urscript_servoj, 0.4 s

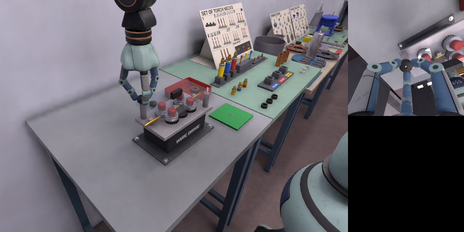R joints -20 23 97 -3 54 169, 470 170 162, 1 0 -100, -85 -53 -1, 23, tips 0 -20 146, 17 10 146, -15 11 146. Torso joints 292. Base. Camera 68 484 467, 54 -60 -59, -73 -68 3
servoj([-0.3461, 0.3999, 1.6902, -0.0490, 0.9339, 2.9576])
rq_move(214)
set_thumb([0.000, -0.020, 0.146])
set_index([0.017, 0.010, 0.146])
set_middle([-0.015, 0.011, 0.146])
set_torso([0.292])
set_base([0.000, 0.000, 0.0000])

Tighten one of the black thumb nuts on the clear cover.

servoj([-0.3452, 0.4017, 1.6860, -0.0455, 0.9369, 2.5845])
rq_move(201)
set_thumb([0.000, -0.025, 0.146])
set_index([0.021, 0.012, 0.146])
set_middle([-0.019, 0.013, 0.147])
set_base([0.000, 0.000, 0.0001])
